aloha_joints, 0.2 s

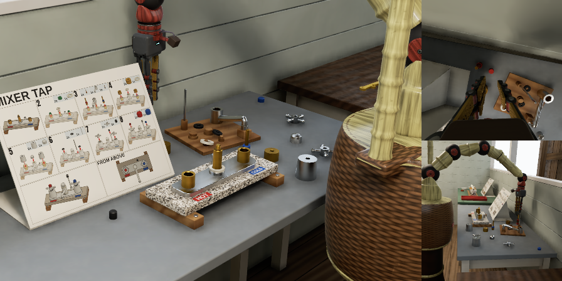R joints -19 45 21 59 0 55 -5, 732 246 140, -2 0 -100, 41 -91 0, 30. Torso joints 294. Base. Camera -808 1242 810, 72 -57 -40, -61 -80 4
[-0.337, 0.792, 0.371, 1.034, 0.002, 0.955, -0.082, 0.22, 0.294, 0.000, 0.000, 0.000]

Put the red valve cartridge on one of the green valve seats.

[-0.385, 0.869, 0.334, 0.951, -0.001, 0.983, -0.050, 0.22, 0.294, 0.000, 0.000, 0.000]
